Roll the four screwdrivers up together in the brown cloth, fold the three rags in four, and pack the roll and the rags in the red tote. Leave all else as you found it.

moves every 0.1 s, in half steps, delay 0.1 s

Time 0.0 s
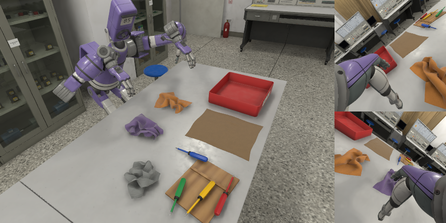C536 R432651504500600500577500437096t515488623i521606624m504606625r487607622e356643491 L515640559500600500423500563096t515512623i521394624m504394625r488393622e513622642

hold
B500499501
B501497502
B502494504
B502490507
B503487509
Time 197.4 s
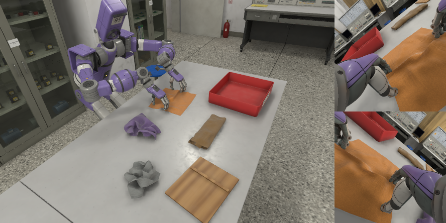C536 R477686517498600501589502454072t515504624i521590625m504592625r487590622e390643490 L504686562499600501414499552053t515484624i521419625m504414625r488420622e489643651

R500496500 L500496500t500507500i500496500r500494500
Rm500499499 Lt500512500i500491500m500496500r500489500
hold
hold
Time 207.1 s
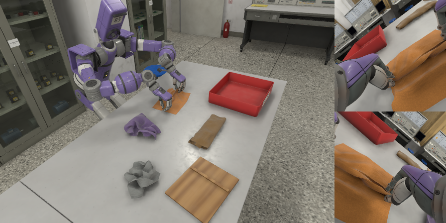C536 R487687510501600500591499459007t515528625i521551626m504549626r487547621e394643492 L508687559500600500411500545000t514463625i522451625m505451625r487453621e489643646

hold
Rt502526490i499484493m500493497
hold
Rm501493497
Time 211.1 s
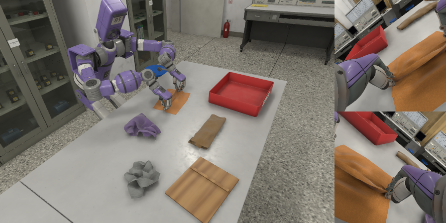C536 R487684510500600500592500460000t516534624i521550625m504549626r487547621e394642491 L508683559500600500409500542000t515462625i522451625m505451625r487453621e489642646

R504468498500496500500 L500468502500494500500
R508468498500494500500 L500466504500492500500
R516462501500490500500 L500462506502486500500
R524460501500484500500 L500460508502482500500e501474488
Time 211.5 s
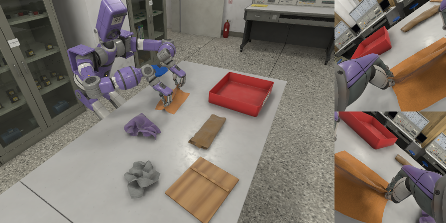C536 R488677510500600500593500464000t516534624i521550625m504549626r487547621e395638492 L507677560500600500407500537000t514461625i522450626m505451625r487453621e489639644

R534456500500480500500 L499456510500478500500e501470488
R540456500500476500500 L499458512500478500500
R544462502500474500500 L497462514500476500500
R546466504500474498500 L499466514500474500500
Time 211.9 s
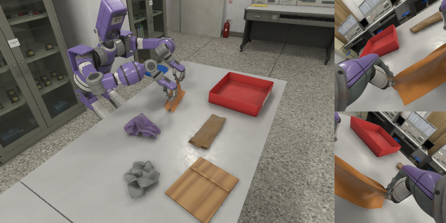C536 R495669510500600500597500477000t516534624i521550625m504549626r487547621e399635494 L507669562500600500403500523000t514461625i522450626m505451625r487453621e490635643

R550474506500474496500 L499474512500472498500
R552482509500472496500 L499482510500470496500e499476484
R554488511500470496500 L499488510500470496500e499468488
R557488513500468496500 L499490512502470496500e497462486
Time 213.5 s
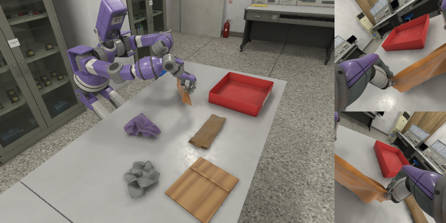C536 R520661515505600501597495524000t517534624i521550625m504549626r487547621e423630514 L507661567505600501403505477000t515461625i522450626m505451625r487453621e488621636

hold
R500500498
hold
hold
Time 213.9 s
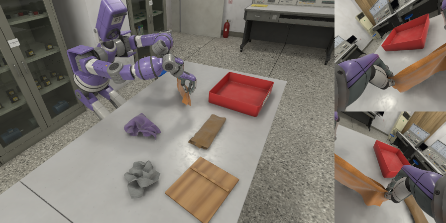C536 R520661515505600501597495524000t517534624i521550625m504549626r487547621e423630514 L507661567505600501403505477000t515461625i522450626m505451625r487453621e488621636

hold
hold
hold
hold
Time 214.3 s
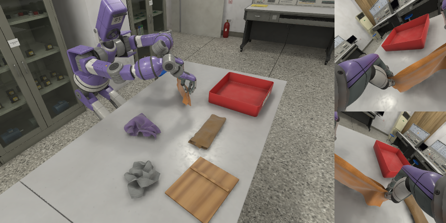C536 R520661515505600501597495524000t517534624i521550625m504549626r487547621e423630514 L507661567505600501403505477000t515461625i522450626m505451625r487453621e488621636

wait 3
R498510498 L496510500
R494518498500500498500 L492518498e498492496
R490526498 L490526498502500498500e498488498
R486528495502500496500 L486526497e498480496
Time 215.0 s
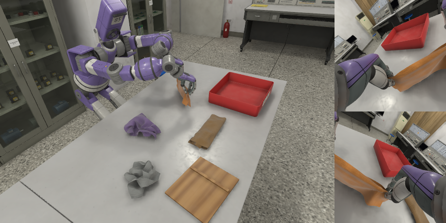C536 R519663515505600501597495523000t517534624i521550625m504549626r487547621e422631513 L507663567505600501403505477000t515461625i522450626m505451625r487453621e488621635

R480528495 L480526497500500496500e498486492
R474522493500500496500 L474520493500500496500e493478488
R470518493500500496500 L470520493500500496500e493478484
R466518492502500496500 L468516492502500496500e491476480
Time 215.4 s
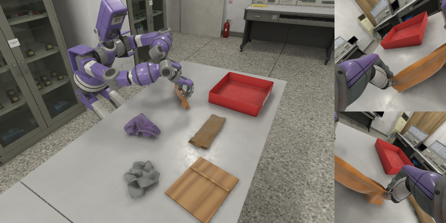C536 R515669513508600501597492523000t517534624i521550625m504549626r487547621e415637505 L502669566508600502403508477000t515461625i522450626m505451625r487453621e487616633

R466514492502498496500 L466514492502500496500e489472477
R466516492502498496500 L466514492500500496500e487472475
R468514492500500496500 L468514492500500496500e487472477
R468518492500500496500 L468518494e489484475
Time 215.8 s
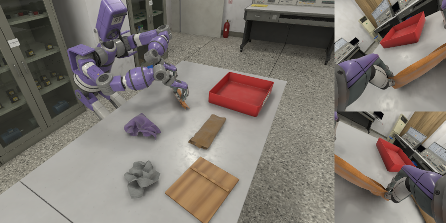C536 R509671512511599503597489524000t517534624i521550625m504549626r487547621e409640500 L496671564511599502403511477000t515461625i522450626m505451625r487453621e485612629

R468518490502500496500 L468518492502500496500e493496476
R468520490502500496500 L468520492502500496500
R468520492502500496500 L468520492502500496500e491496474
R468520492500500496500 L468520494500500496500t503473488e486488469
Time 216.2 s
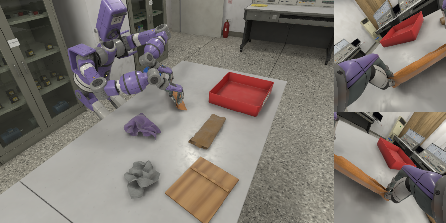C536 R502676510514599503596486523000t517534624i521550625m504549626r487547621e399645494 L489676563514599504404515477000t515461625i522450626m505451625r487453621e483610622

R470518493500500496500 L470518495500500496500e486490469
R472518493502500496500 L470518493500500496500
R474518493502500496500 L474518493
R476520493500498496500 L476518495502500498500
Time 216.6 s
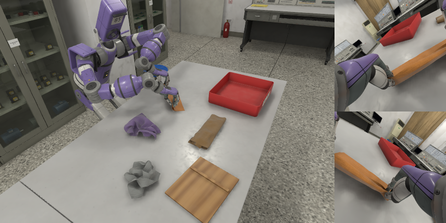C536 R496680509517598504596482523000t517534624i521550625m504549626r487547621e391648491 L483680561517598504404518477000t515461625i522450626m505451625r487453621e480610616

R478516495500498496500 L478516495502500496500
R478516495 L478516495
R480516495502500498500 L480516495500500498500
R484514495 L482514497500500498500
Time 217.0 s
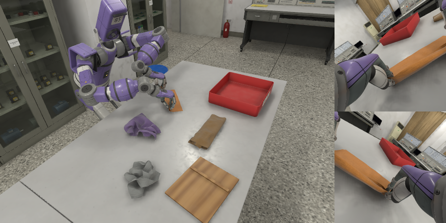C536 R492683508519598504595480523000t517534624i521550625m504549626r487547621e387649490 L479683560519598505405520477000t515462625i522450626m505451625r487453621e479611612

R490508498500500498500
R496504498 L496502500
Rt501526489 L500500500
hold
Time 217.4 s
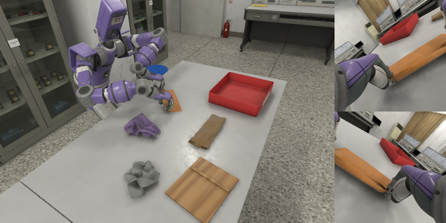C536 R490685507521598505595479523000t517534624i521550625m504549626r487547621e384650489 L477684560520598505405521477000t515462625i522450625m505451625r487453621e478613610

Rr500501501 Li498517492
R496500498t500515494i500493497m500501498r499509502 L498500500t502485494i499507497m499498499r499492502
R494500498t499495499i501514501m500515500r499521502 L494500500t501507499i500486501m499485501r499479502
R492502498t498480500i500526501m500525500r500529500 L492500500t501523500i501474500m499475500r499473501
R492502498t498476501i499529499m500528500r500521500 L490500498t500528500i500472499m500478500r500477499
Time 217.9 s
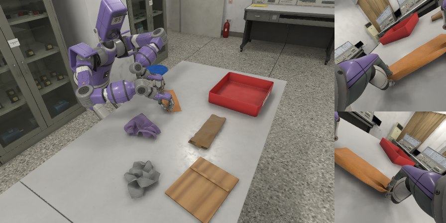C536 R489685507520598505595479523018t516530624i522562626m504563626r486566623e383650489 L476684560520598505405521477015t515468624i521438626m504437626r486434623e478613609

R492500498t499482501m500518500r501510499e490492496 L490500498t500520500m500486499r502487499
R490498498t500494500i500508499r501507499 L490500498t500508500m500491500r501493499
R490498498 L490500498i500498500
R490500499 L490500498
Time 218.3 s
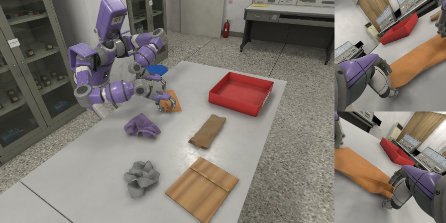C536 R487685507520598505595479523053t515513624i521581625m504581625r488579622e382649488 L474684559520598505405520477052t515487624i521419625m504422625r487421622e478613608

R490500498 L490500498r500499500
R490500498 L492500498t500499500
R492500498 L492500498
R492500500 L490500498
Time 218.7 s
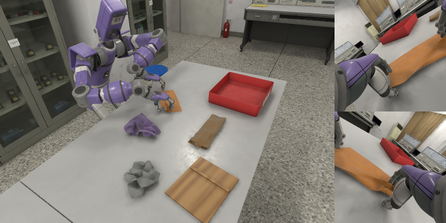C536 R485685506520598505595479523053t515513624i521581625m504581626r488581622e379649488 L472684559520598505405520477052t515487625i521419625m504420625r487419622e477613607

R490500498 L490500498
R488498497 L488498497
R488496497 L488496497
R488494497 L488494497
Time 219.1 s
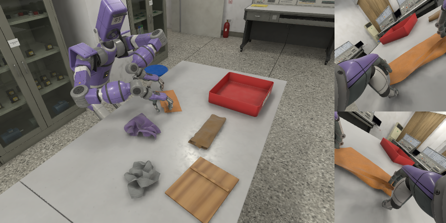C536 R483684506521598505595479523053t515513624i521581625m504581626r488581622e378649487 L470684558520598505405520477052t515487624i521419625m504420625r487419622e476614606

R488488497500500502500 L488488497500500502500e490484494
R488480497500500504500 L490480498500500504500e488466499
R492472498498500508500 L492472498498500506500e488460505
R494466498498500510500 L494466498498500508500e495468514
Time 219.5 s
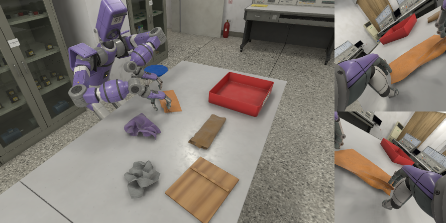C536 R480681505519598505595481523053t515513624i521581625m504581626r488581622e376648487 L468681558518598504405519477052t515487624i521419625m504420625r487419622e475610605

R498468500498500510500 L496466500498500510500e501478518
R498470500498500508500 L500470500498500510500
R498482500 L500484500
R500494500500500502500 L500494500
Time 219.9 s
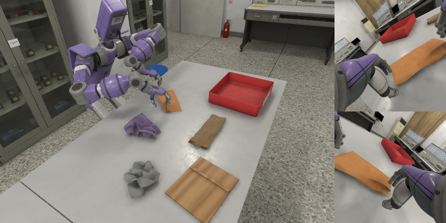C536 R479675505512599503596487524053t515513624i521581625m504581626r488581622e378644486 L467674557512599502403512477052t515487624i521419625m504420625r487419622e475604609

hold
hold
hold
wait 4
R498500502500506500500t500495500i500505500m500505500r500505500 L508500500500506500500t500505500i500495500m500495500r500495500
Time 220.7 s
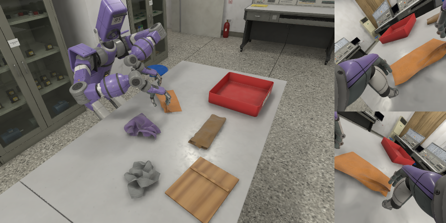C536 R479675505512599503596488524053t515513624i521581625m504581626r488581622e379644487 L467674557512599502403512477052t515487624i521419625m504420625r487419622e475604609

R496498504502512502500 L516500499500512502500
R492496506502520502500 L528498499498522502500
R488496507502528502500 L538496500498530502500t500502500
R484496509502532502500 L544496500498536502500
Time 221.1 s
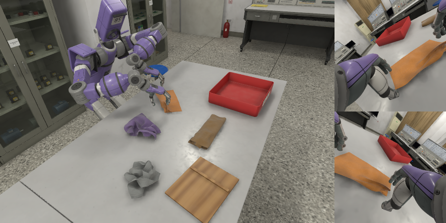C536 R478674506511599502599489510062t515509624i521585625m504585625r488586622e377643486 L472674557511599500401511491061t515491625i521415625m504415625r487415622e478604615

R484496509502532502500 L544496500498536502500
R484496509504532504500 L544496498496536502500e521498565
R483498511504534504500 L546494496496536504500e517502563
R487498515504532502500 L542496494496536504500e515504561
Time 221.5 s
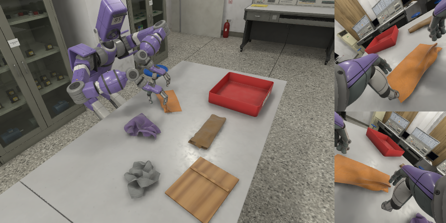C536 R475673508510599502599491490062t515509624i521585625m504586625r488586622e376642486 L480673557509600496401509514062t515492625i521415625m504415625r487415622e481604625

R491500520504532500500 L537500490496536504500
R493500522504532500500 L533500484496536502500
R495502524504532500500e518496503 L533502482496536504500
R495502524504530500500 L531502482496536504500
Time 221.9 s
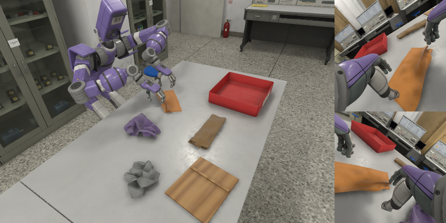C536 R473673512510599502594491467062t515509624i521585625m504586625r488586622e377642486 L488673554505600492408508538062t515492625i521415625m504415625r487415622e484606636

R495500524504530498500 L531502484496536504500
R495502524506530498500 L531502482496536504500
R495502522506530500500 L531500482496536504500
R499502522504530500500 L527502481496536504500e503510518
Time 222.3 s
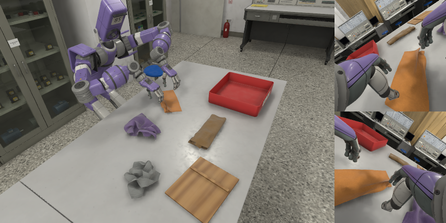C536 R472674516512599504584492446062t515509624i521585625m504586625r488586622e382642487 L494673550500599489421506561062t515492625i521415625m504415625r487415622e486610643

R503502524504530500500 L521502481496536504500
R507504524504530498500 L517504481498536504500
R511506525504530498500 L513506481500536504500
R511506525504530498500 L511506479500536504500
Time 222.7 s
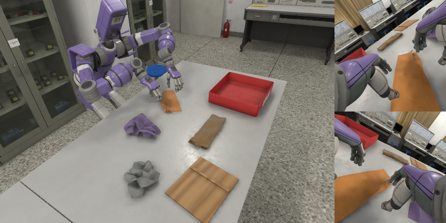C536 R472674521514599504571493429062t515509624i521585625m504586625r488586622e389644490 L498674546494599488439505579062t515492625i521415625m504415625r487415622e487613645

R513506525504530498500e547500522 L509504476500536504500
R513506525504528498500 L509504478500536504500
R513504525504530498500 L509506478500536504500
R511508525504530498500e545496526 L511508479498536504500
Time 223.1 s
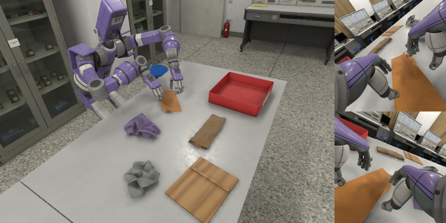C536 R475675527516599504551495414062t515509624i521585625m504586625r488586622e401645496 L500675541487599492464503593062t515492625i521415625m504415625r487415622e488619641

R513510523504528498500e541484524 L509510478498536504500
R513520521502528500500e539482524 L505520482500534502500
R513528517502526500500e535486524 L501530484500530502500
R511534511500518500500e523494517 L501534490500520500500
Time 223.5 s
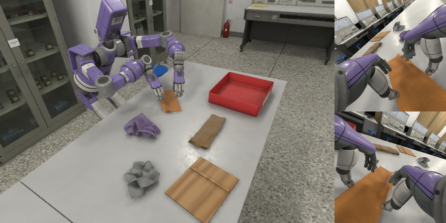C536 R478679531517598503535497406062t515509624i521585625m504586625r488586622e407642499 L501678537483598494485503599062t515492625i521415625m504415625r487415622e489625637

R508530506500510500500e513498511 L500532494500512500500
R502526504e506498504 L498524498
R500522502502502500500e500498500 L498524500
R500520500e498494498 L502518500
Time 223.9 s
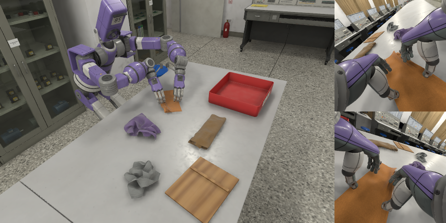C536 R479685532518598502528497404062t515509624i521585625m504586625r488586622e411641502 L501685536482598496493503600062t515492625i521415625m504415625r487415622e489632633

R500516498e500492500 L502516500
Re500496500 L500510500
hold
hold
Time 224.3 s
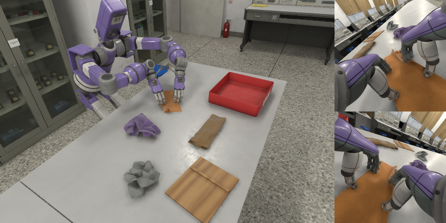C536 R479686532518598502528497404062t515508624i521585625m504585625r488586622e411640502 L501686536483598496492503600062t515492624i521415625m504415625r487415622e489632633

Rt500504500i500497500m500497500r500497500 Lt500497500i500504500m500503500r500503500
R500506500t500506500i500495500m500495500r500495500 Lt500495500i500506500m500505500r500505500
Rt500506500i500495500 Lm500505500
Rt500505500i500495500m500495500r500495500 Lt500495500i500505500m500505500r500505500
Rt500505500i500495500m500495500r500495500 Lt500495500i500505500m500505500r500505500
